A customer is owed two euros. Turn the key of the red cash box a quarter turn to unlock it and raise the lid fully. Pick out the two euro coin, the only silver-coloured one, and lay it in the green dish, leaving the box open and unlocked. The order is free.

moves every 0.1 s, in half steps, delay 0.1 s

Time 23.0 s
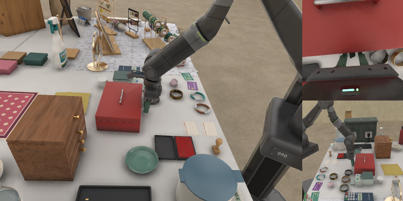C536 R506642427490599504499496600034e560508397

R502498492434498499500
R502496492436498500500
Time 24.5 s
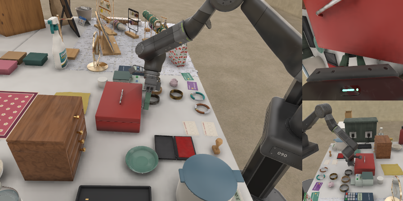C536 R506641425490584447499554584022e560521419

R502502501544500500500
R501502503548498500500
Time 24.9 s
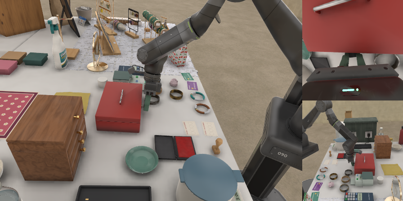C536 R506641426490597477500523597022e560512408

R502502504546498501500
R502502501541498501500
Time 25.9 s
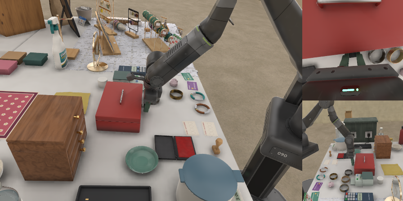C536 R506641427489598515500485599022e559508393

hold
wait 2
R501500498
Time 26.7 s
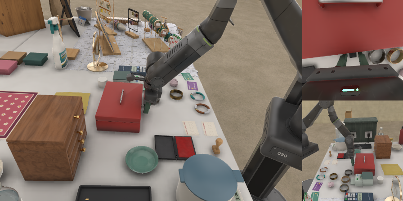C536 R506642427489598515499485599034e559508393

R511470497479516509500
R513470501469526514508
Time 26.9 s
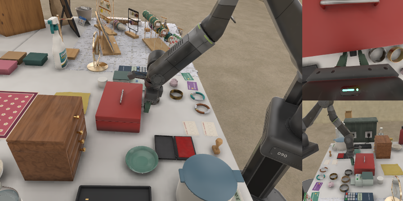C536 R507639426488598512502488599034e561506394

R511474504458534520500
R508478509450540522500
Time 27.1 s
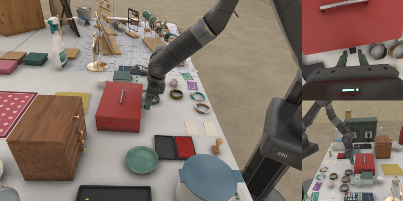C536 R508636427483599502512500599034e564503397

R504476514444546525500
R503476515438548527500
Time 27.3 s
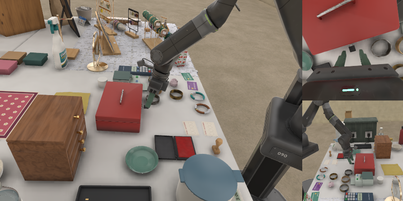C536 R509634428475596488526519595042e568501403

R499478513436550530500
R494482515436552530500
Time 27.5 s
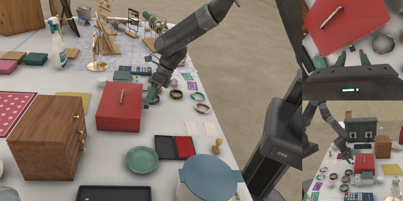C536 R509632429465591477536536586042e571501412

R486490513435550529500
R480500511436550530500
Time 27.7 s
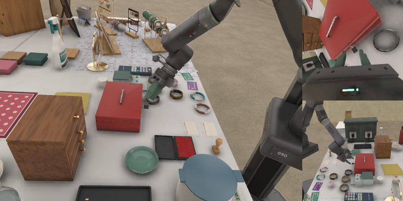C536 R509630431446575463547564561042e575503421

R476504509443546527500
R479506509452538523500
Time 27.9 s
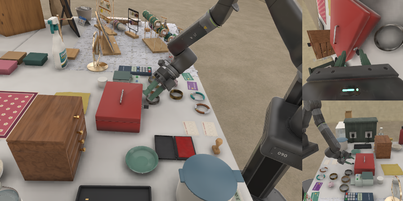C536 R506630432431559458548580535042e576508430

R485506505467526518500
R495504501480516511500
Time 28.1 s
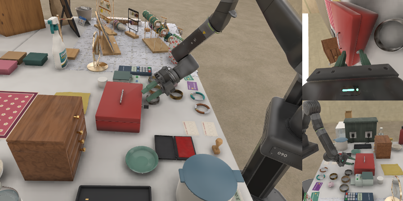C536 R504630433423549459546587517042e575514436

R498500499490508506500
hold
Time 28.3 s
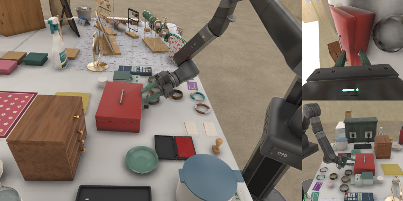C536 R503631434416539462541591502042e575517438

hold
hold
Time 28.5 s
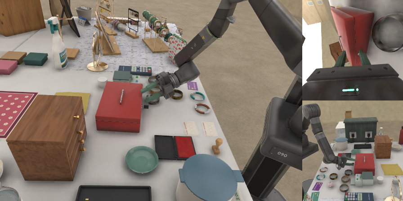C536 R503631434415537462540592500042e575518439

hold
R500500496
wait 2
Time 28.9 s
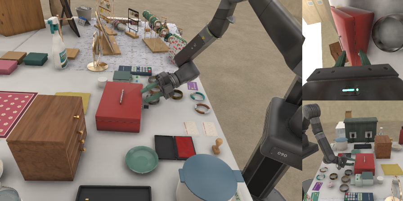C536 R503631434415537462540592500042e575518439

hold
R490500497
R480500498
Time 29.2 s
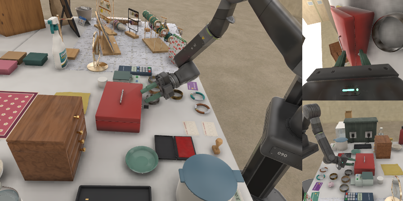C536 R503631434415537462540592500042e575518439

R480496498
R488490497
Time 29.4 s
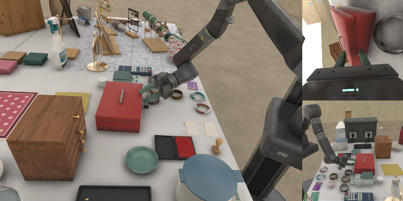C536 R500631434415537462540592500042e574519438

R489484498
R489480498500500500500
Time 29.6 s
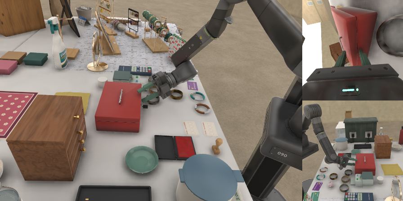C536 R499630434415538462540591500042e574518437

R488472497
R486460496501500498500
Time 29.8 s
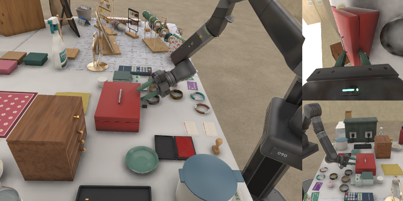C536 R498628434415538462541591500042e574517437

R479442497500500493500
R471426497500500488500
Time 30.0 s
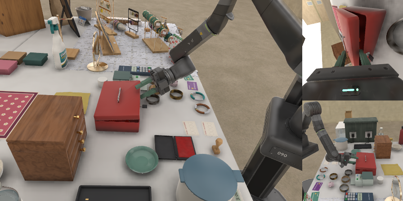C536 R497626434416538462541591500042e575514435

R460420498500500484500
R451422497500500479500
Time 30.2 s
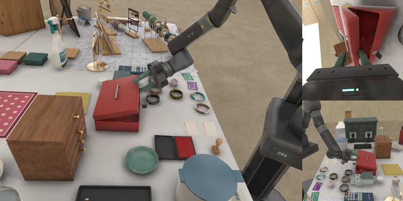C536 R494619434417541462544590500042e576507430

R441426498501500478500
R432432498500502479500
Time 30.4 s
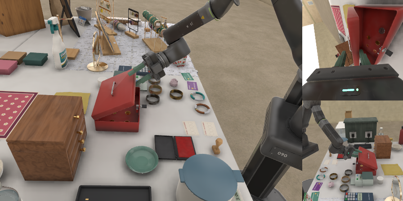C536 R488608434421548462552585500042e577502424

R425440498500502479500
R420448498500500479500
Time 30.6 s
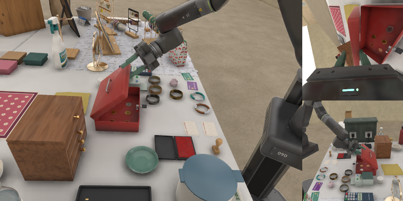C536 R481601434425554462559581500042e577499418

R416460498500500479500
R413472498500502479500
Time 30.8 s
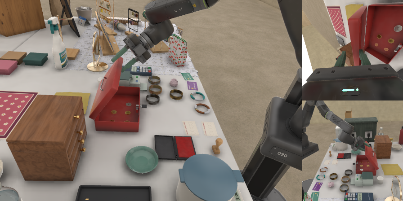C536 R475596434429559462564577501042e574499415

R419482497499502481500
R428490497500502484500
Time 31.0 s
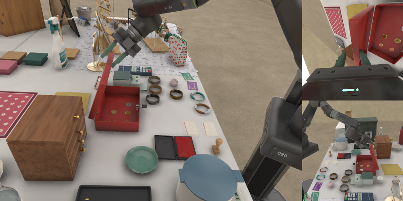C536 R463592434435566462571570501042e569504412

R434498499501502491500
R439502497
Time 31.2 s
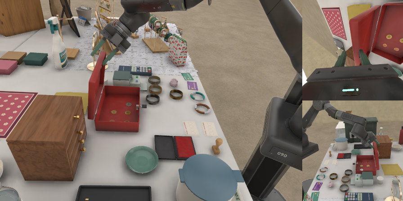C536 R454591434440570462576565500042e563510411

R453504498500500500500
R469502498
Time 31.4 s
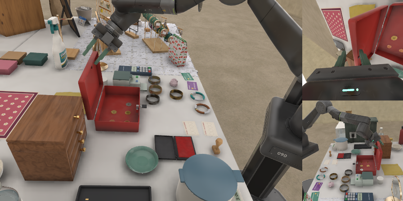C536 R447591433441571462577564500042e559516411

R485500498
R497500498
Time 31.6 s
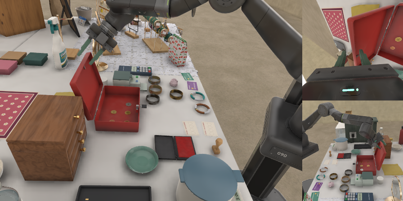C536 R444592433441571462577564500042e556521411

hold
hold
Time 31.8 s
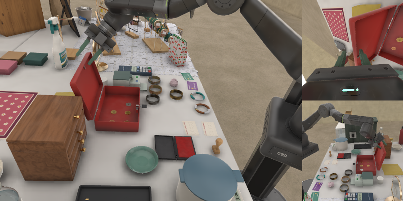C536 R443592433441571462577564500042e556522411

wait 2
R503496502
hold
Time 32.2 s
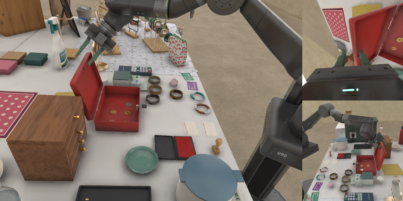C536 R443592433441571462577564500042e556522411

hold
hold
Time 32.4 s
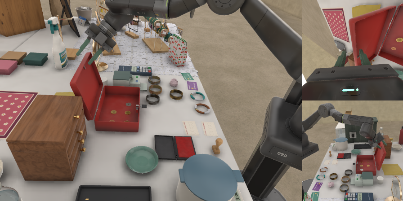C536 R443592434441571462577564500042e556522411

R513500498503494499500
R529502498508486498500
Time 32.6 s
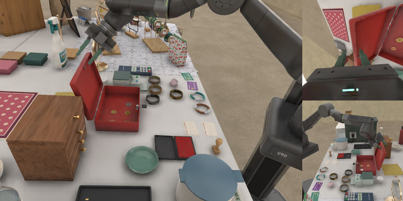C536 R443592434441571462577564501042e556522411

R554508499516474496500
R574514499523462492500
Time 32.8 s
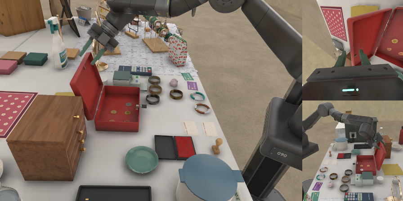C536 R447593434444573461577563509042e557520412

R585528501531450490500
R586542503537440489500
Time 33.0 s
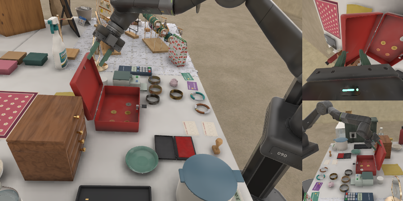C536 R455594434453579460576559527042e559517412

R576554505539434488500
R565560507540434486500
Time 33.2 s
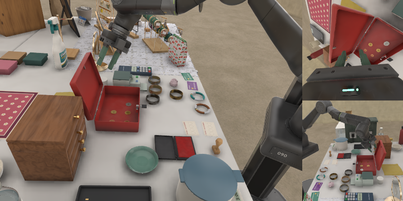C536 R464600435465586462569551552042e560515411

R559566509540434486500
R558564511540434486500
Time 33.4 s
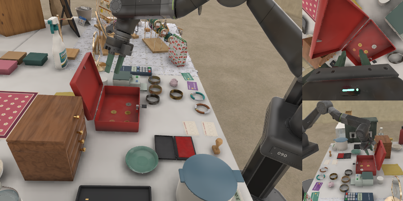C536 R471607435478592469555538574042e559516410

R558566512539436488500
R556568511539438488500
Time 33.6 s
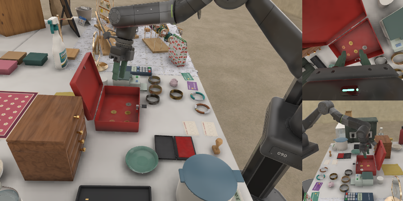C536 R477614437489597478536524590042e557517408

R549570512533448491500
R537566508525462493500
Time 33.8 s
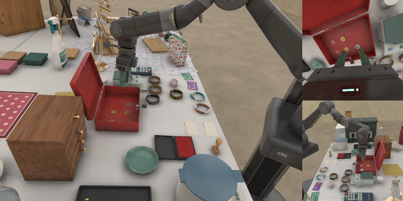C536 R482620438495599488520513597042e556517405

R527550506515476495500
R514530504508488498500
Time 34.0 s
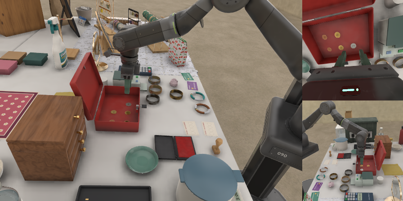C536 R486629439499600498503502600042e555518404

R506512501
hold
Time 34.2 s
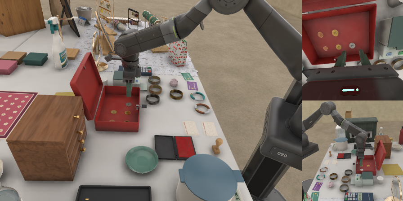C536 R487631440500600499500501600042e555519403

R501498498500500500500
hold
R501500498
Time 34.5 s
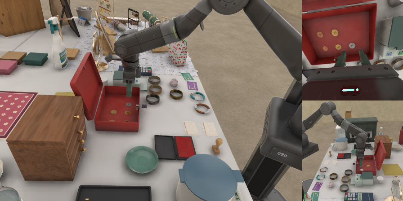C536 R487631440500600500500500600042e555519403

R501510498
R501522498
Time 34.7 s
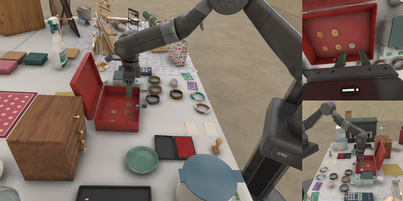C536 R487631440500600500500500600042e554519403

R499542497
R498556496
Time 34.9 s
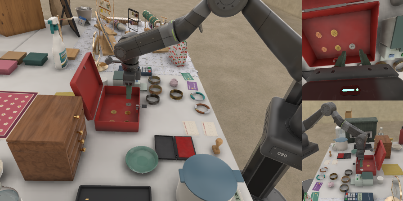C536 R487635440500600500500500600042e554521403

R498554496
R498542496
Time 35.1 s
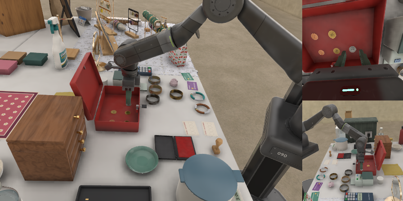C536 R487642439500600500500500600042e552525404

R501530498
R501520498
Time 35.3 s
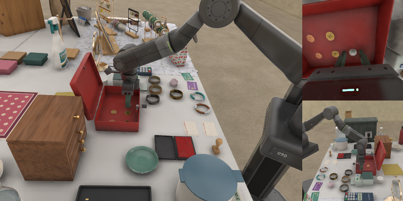C536 R486645439500600500500500600042e550528404

hold
hold
